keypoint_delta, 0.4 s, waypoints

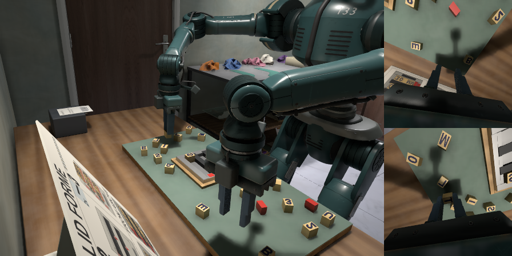R -64 351 826, -1 100 0, 40 1 -92, 23. L 87 320 386, 2 100 0, 72 -2 -69, 33. Base. Camera 423, 1 39 92, 100 -4 0

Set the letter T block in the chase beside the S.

R524481456518500496484500506 B500500500
